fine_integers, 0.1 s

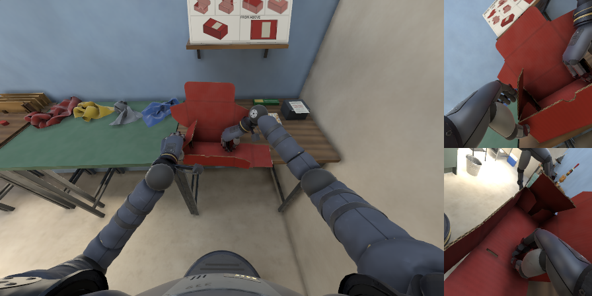R 592 -30 886, 1 0 -100, 1 100 0, 0, tips 16 39 123, 20 54 124, 5 50 124, -12 49 121, -27 51 109. L 528 169 965, 56 4 -83, -83 -4 -56, 59, tips 14 -9 124, 20 -83 125, 4 -83 125, -12 -84 122, -27 -85 109. Base. Head 1 49. Camera 124 2 1426, 66 1 -75, 1 -100 0
59215,-2996,88639,190,31296,-56,0,1632,3869,12297,2022,5358,12403,456,5001,12397,-1194,4930,12119,-2718,5132,10925,52772,16932,96500,-19195,18303,-5464,5903,1379,-887,12430,1959,-8315,12516,417,-8267,12521,-1223,-8357,12189,-2733,-8526,10935,0,0,0,120,8497

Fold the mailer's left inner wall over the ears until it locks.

59104,-3136,87253,118,31406,-136,0,1582,4818,11988,2023,4909,12261,471,4930,12421,-1190,4912,12110,-2738,5144,10930,53207,16150,96129,-17547,20894,-5767,5689,1490,-1084,12436,2168,-8364,12536,370,-8284,12523,-1203,-8326,12187,-2734,-8555,10907,0,0,0,93,8497
